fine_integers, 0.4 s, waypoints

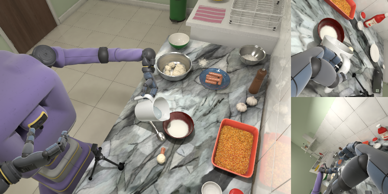R 450 -86 468, -29 95 -7, 95 28 -13, 83, tips 17 -11 104, 26 92 107, 7 92 107. L 557 329 215, -16 -97 -21, -65 -6 76, 3, tips 16 -30 105, 26 -49 107, 7 -49 107. Camera 882 -226 1004, -32 54 -78, 91 41 -8
45045,-8633,46807,-11144,-13062,-8635,8260,1668,-1083,10422,2632,9175,10657,718,9175,10657,55685,32885,21520,16363,-7344,3720,350,1640,-2998,10533,2632,-4906,10673,718,-4909,10674

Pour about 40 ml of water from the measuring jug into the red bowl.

45043,-8656,46808,-11139,-13072,-8669,8260,1666,-1081,10422,2632,9174,10657,718,9174,10657,55749,32927,21571,16370,-7323,3829,84,2008,-5617,9382,2632,-2649,9303,718,-3707,10070
